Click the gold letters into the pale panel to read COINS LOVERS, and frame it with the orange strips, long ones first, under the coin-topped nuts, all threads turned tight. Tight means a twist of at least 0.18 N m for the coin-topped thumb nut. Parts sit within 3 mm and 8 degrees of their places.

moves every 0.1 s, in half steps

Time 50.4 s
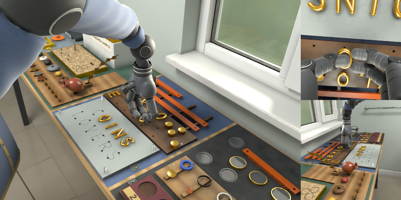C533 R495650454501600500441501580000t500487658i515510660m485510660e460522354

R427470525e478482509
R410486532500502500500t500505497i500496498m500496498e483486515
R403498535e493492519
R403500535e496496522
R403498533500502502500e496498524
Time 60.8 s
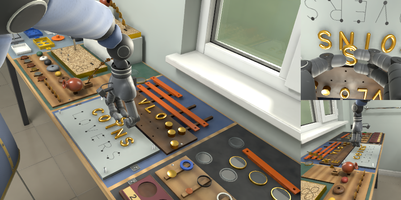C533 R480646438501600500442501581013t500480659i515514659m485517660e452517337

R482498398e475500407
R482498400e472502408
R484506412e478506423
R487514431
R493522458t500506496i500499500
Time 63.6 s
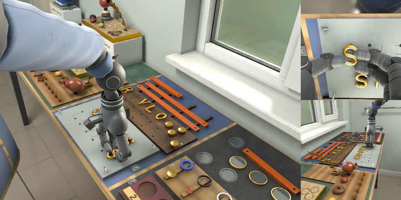C533 R476654411501600499447502585013t500481658i515515661m485517660e450521314

R498498500t500499500i500501500m500500501
Rt500498500i500502500m500502500
Rt500497500i500503500m500503500
Ri500503500m500503499
hold
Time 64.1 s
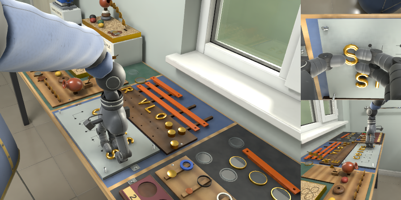C533 R476654411501600499447502585018t500478659i515518661m485520661e450521314

hold
Ri500502499m500499500
Rm500499500
R498496502t500501500i500501499
R498490502t500501500
R498480502
R491478507504498501500
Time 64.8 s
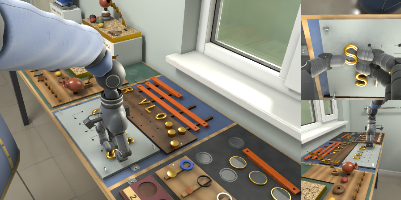C533 R476652411501600499447502585020t500478658i515520660m485521660e449520313

R477484515509492506500
R475496516511490508500
R479510515507494505500
R489518508504496503500
R496520501502498502500
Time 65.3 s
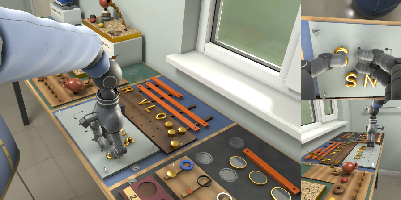C533 R472652414497600505442494581019t500479657i515520660m485521660e450524309

R500522498e511512494
R501526496t500498503
R500526498t500495506
Rt500493509
Rt500490511
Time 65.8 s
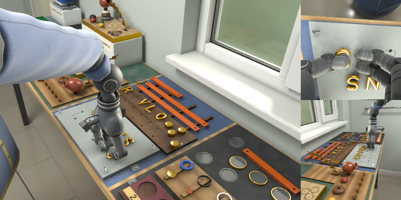C533 R472654413497600505442494581013t500485651i515520660m485521660e451524309

Rt500489512
Rt500487513
Rt500486514
R498522500t500485514
R500526500t500483514
R500528498t500482515
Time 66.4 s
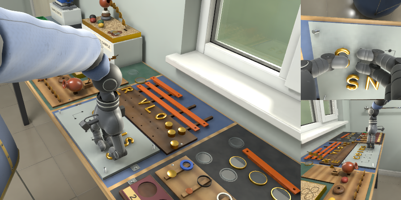C533 R472654413498600505442495581014t500484653i515520660m485521660e451524309

Rt500480515
Rt500479516
Rt500477517
Rt500477517
R500522498t500472516i500503500m500503500
R500508498t500471515
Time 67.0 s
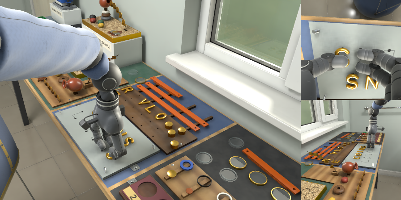C533 R472653414498600504442495581015t500483655i515521660m485521660e450523310

R501488508t500470514i500502500
R504462523t500471512e489488504
R504458551502500502500e496482534
R503470584500500500500t500501499e515484569
R505488604498500498500t500518492e529490594
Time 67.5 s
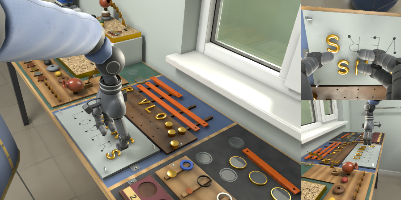C533 R473646424497600505442494581046t500454669i515523660m485523660e450519318

R507496608t500520490e530496600
R505498608498500498500t500514493e526500600
R505500606t500506496e524502601
R505500606500500498500e520504601
R507500607498500498500e514506602
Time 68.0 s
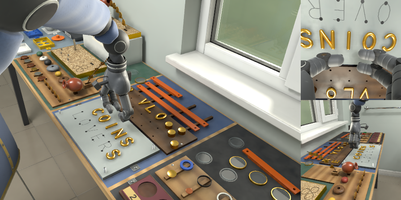C533 R475646453498600502442497582025t500475659i515523660m485523660e455518347

R507500607499500496500e509508603
R505498608e506510602
R505498608500502498500e502512602
R505500606498502498500
R507500607499500496500
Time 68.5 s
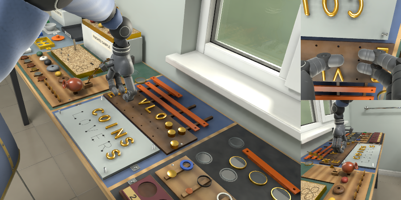C533 R476646479499600500443499582025t500475658i515523660m485523660e455520377

R505500604
R505504596500500498500e489520593
R503510580498500498500
R503516555
R502522527
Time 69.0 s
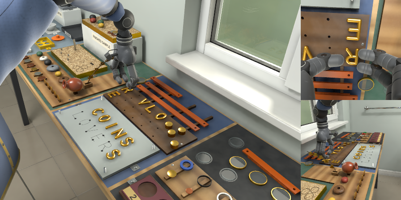C533 R478648505501600498443502582025t500475658i515523660m485523660e452526401

R501518506
R498508500502500498500
hold
hold
hold
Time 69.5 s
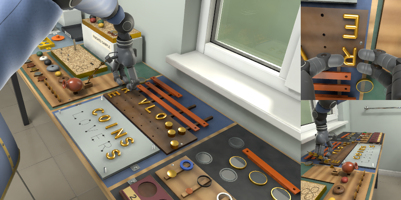C533 R478651506501600499443502582025t500475658i515523660m485523660e453527401

R498508498
R496518497
R496520497
R498516500502500500500
R498508500
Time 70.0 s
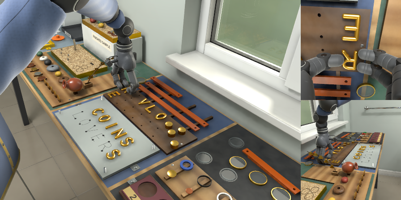C533 R478655506501600499443501582025t500475658i515523660m485523660e456529401

hold
hold
Rt500503500i500496500m500495499
Ri500495500
Rt500500501i500495500m500495500
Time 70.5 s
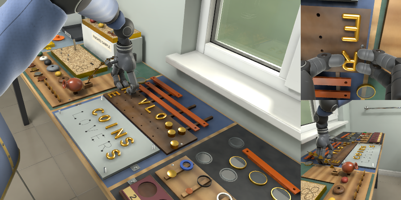C533 R478655506501600500443501582022t500476659i515521660m485521660e456530401

Rt500500499i500500499m500500499
Rt500503498i500499499m500499499
Rt500506496i500498498m500498498
R498496500m500497499
R498482500t500506498i500495499m500496499
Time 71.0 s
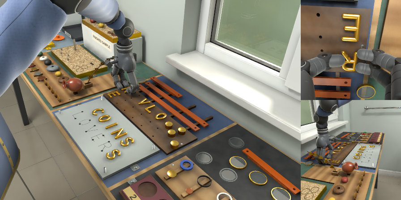C533 R478655506501600500443501582021t500477658i515521659m485520660e456530401

R497466493t500505498i500495499e485482493
R493456468m500496499
R489456442t500505498i500495498m500495499
R488472415
R484488398e507476408
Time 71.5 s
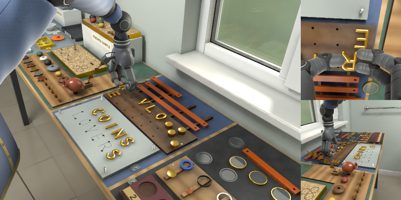C533 R476647494501600500443501582019t500477659i515520660m485519660e454523388

R483496392m500497498e505478406
R481498392m500496498e504484403
R481500394t500506497e504488403
R481498394e499490405
R483498394e495490406
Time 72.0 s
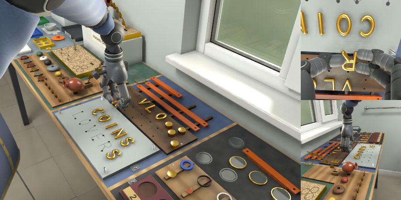C533 R472646465502600501443500582019t500477659i515520660m485519660e455517361

R483498394e491494405
R483498394e487496405
R483500394498498502500e483498404
R483498396e481500404
R482498398e479502407
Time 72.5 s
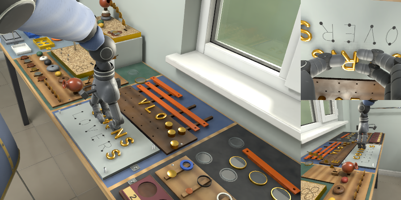C533 R468646436501600501442500581019t500477659i515520660m485519660e450516333

R486506413e482506422
R489516431e491510444
R492522462e503512472
R496522487t500504498i500497499m500498499
R498516500
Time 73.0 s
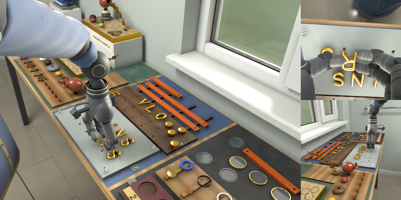C533 R466651420501600500442500581019t500477659i515520660m485519660e449518319

R498504502498500500500
hold
hold
hold
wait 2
R499498504
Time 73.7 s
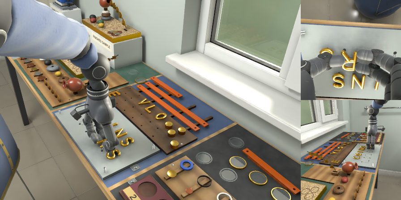C533 R466652420501600499442501581020t500477659i515520660m485519660e449518320

hold
hold
hold
R497502504500496500500
R497506506500492500500
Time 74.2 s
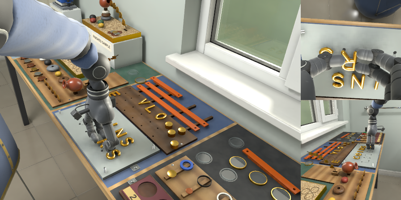C533 R466652420501600499441501581020t500477659i515520660m485519660e449518320

R497508504500494500500
R498508502
hold
Ri500496498m500497499
Rt500505497
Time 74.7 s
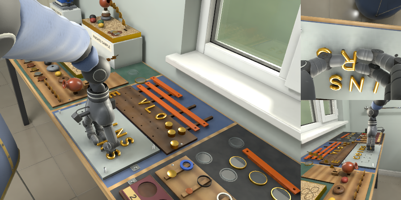C533 R466654420501600500439501579019t500477659i515520660m485519660e451519321

Rt500506497i500495498
Rt500505498i500496499
Rt500501500i500499500m500499500
Rt500499500i500501500m500501500
Rt500498500i500503500m500503500
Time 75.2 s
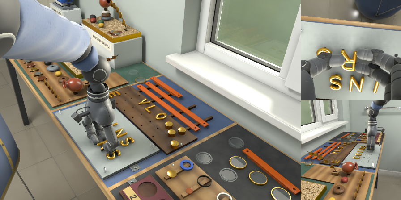C533 R466654420501600500439501579021t500476659i515520660m485519660e451519321

Rt500496500i500504500m500504500
hold
Rt500499499m500502500
Rm500502500
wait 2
R498496502
R498490502
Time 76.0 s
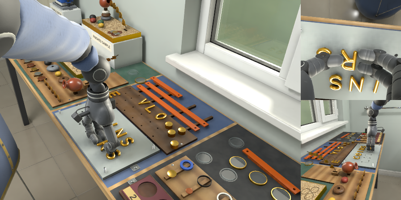C533 R466654421501600500439501579027t500474658i515524660m485524660e450519321

R497482504
R496480512504502503500
R493486519507504505500
R490498523507506507500
R490506523507506505500
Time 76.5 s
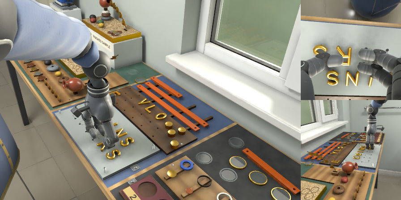C533 R465650423498600503440497580027t500474658i515524660m485524660e451520319

R493512515506502503500e513516492
R497516504e511512494
R500518498e511512496
R500524498t500500502e515516496
R500528498t500499504e517518497
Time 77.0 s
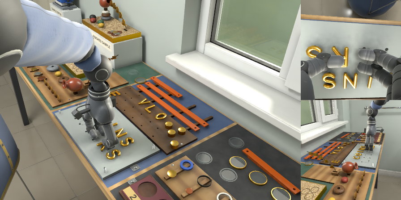C533 R464653425497600505442494581025t500476654i515524660m485524660e453522319

R498530498t500497506
R498528502t500496508
hold
Rt500493511
R495524503503500505500t500492512
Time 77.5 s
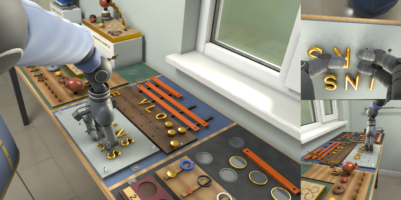C533 R465654424498600505442495581023t500479652i515524660m485524660e453522319

R495522503t500491513
R495510503t500490514
R497492508t500489514
R498472524t500488513e494494499
R501454545502500502500t500488509
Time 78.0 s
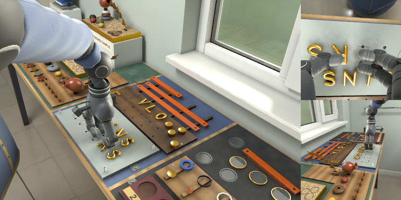C533 R464650426497600505442494581030t500472665i515524660m485524660e452521320

R500462575500500500500t500495502
R500480599498500498500t500505494e516488590
R500494611498500498500t500508492e519492608
R500498611498500498500t500506493e517496608
R501500608498500498500e513502607
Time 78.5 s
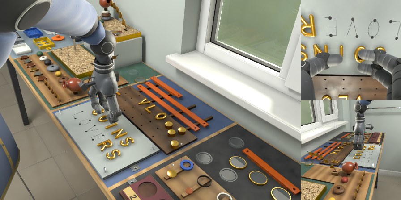C533 R465645452498600503442496582028t500473660i515524660m485524660e454517345

R500498609498500498500e508504609
R502498610499500496500e505506608
R502498610499502496500e500508609
R500500609498502498500e495512607
R501500606498500498500e491514602
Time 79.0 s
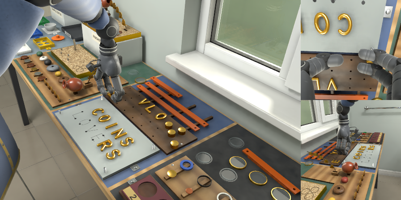C533 R466646481499600500443500582027t500474659i515524660m485524660e453518375

R501506591499500496500e491516590
R500512573e496518572
R499520544e505518543
R499522518
R500514502
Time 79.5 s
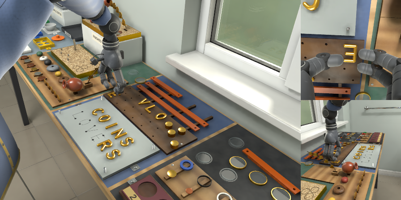C533 R466650497501600499443501582027t500474659i515524660m485524660e452522392

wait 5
R498498500
hold
R498498500
hold
hold
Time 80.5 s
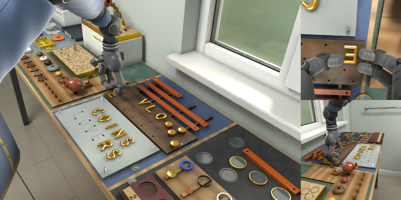C533 R466650497501600499443501582027t500474659i515524660m485524660e453522392

R498510500
R498520498500502500500
R498524500
R498520500
hold
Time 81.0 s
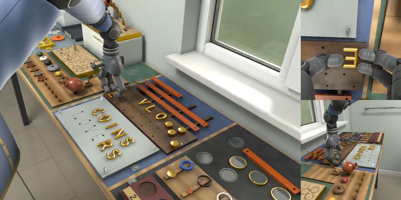C533 R466655497501600499444501583027t500474659i515524660m485524660e455525393

R498502500
hold
hold
Rt500504500i500495500m500495500
hold
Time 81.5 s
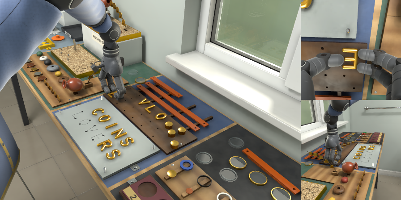C533 R466656497501600499444501583024t500476659i515522660m485522660e456525393

Rt500504500i500495500m500495500
Rt500504500i500501500m500501500
hold
Rt500500499i500497499m500498499
Rt500500498i500495498m500495498
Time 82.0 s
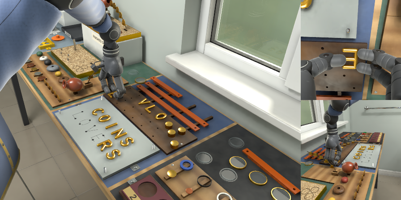C533 R466656497501600499444501583020t500479659i515521661m485522660e456525393

hold
R498490500t500501499m500496499
R498472498
R497458479i500497499
R494456450t500502499i500497499e484470451
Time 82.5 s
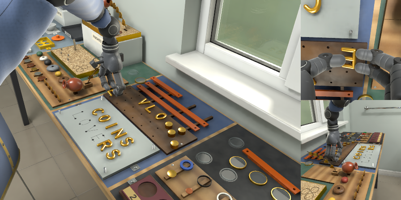C533 R466650494501600499444501583018t500478658i515518659m485519659e454523390

R491466421t500503498m500497499
R488480401t500504498i500497499
R488494391498498500500t500505498m500497499e504484401
R488498389i500496499m500496499e500484403
R486498390t500506497e496488400
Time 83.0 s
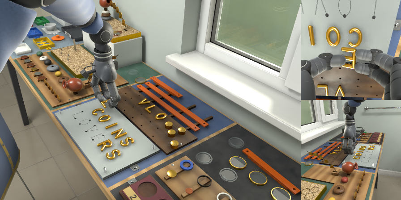C533 R463646469502600500443501582017t500479659i515518659m485518659e453516365

R486498390e494492398
R488498391498498502500i500496499m500496499e491494397
R488498391e486494398
R488502401e487500409
R490508415e490504423
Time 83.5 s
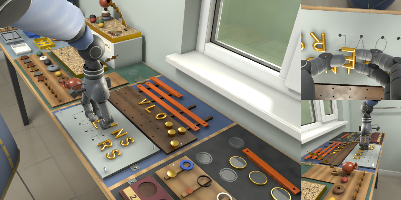C533 R460647437501600500442501582017t500478659i515517660m485518660e450515337

R494516440e498508449
R497524471
R497522493
R498510502498498500500
hold
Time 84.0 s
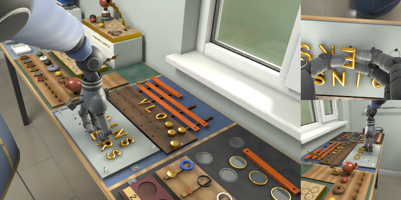C533 R460651431501600499442502581017t500478659i515517660m485518660e451517331

R498496500500500500500
hold
R497500504496500497500
R495500505491500492500
R495502507491502492500
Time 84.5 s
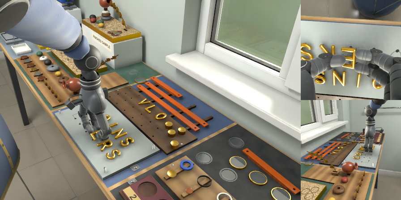C533 R460652431503600496442505581017t500478659i515517660m485518660e450515334

R495508505494500497500
R498508502498500500500
hold
R498500502
hold
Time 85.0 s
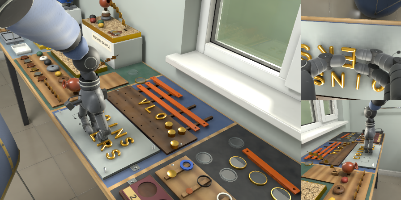C533 R459653431505600494442508581017t500478659i515517660m485518660e450515337

hold
hold
Rt500505498i500496499m500497499
Rt500502499i500499499m500499499
Rt500499500i500501500m500501500
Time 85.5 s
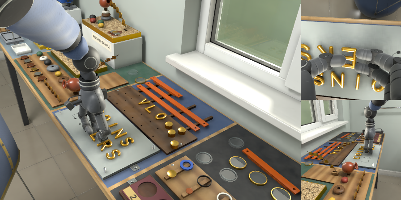C533 R459653431505600494442508581017t500479658i515519661m485519660e450515337

Rt500497500i500502500m500502500
Rt500496500i500503500m500504500
Ri500503500m500503500
Rt500499500i500503500
hold
hold
